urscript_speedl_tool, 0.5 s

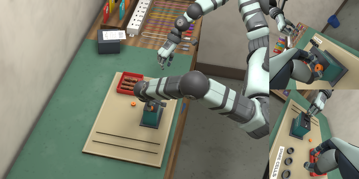R 163 1238 1557, 1 100 0, -75 0 -66, 13, tips 12 22 104, 13 57 106, 6 37 62, -8 34 55. L 90 1272 1327, 0 100 1, -28 1 -96, 15, tips 13 -26 104, 20 -54 105, 5 -53 104, -8 -36 47. Base. Camera 2236, 1 66 75, 100 -2 0

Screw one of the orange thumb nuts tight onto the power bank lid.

speedl(in_tool([0.000, -0.001, 0.000, 0.00, 0.00, 0.00]), a=5) # right
rq_move(217) # right
set_thumb([0.000, 0.000, 0.000]) # right
set_index([0.000, 0.000, 0.000]) # right
set_middle([0.000, 0.000, 0.000]) # right
set_ring([0.000, 0.000, 0.000]) # right
speedl(in_tool([0.000, -0.002, 0.002, 0.00, 0.00, 2.04]), a=5) # left
rq_move(254) # left
set_thumb([0.000, 0.000, 0.000]) # left
set_index([0.000, 0.000, 0.000]) # left
set_middle([0.000, 0.000, 0.000]) # left
set_ring([0.000, 0.000, 0.000]) # left
set_base([0.000, 0.000, 0.000])
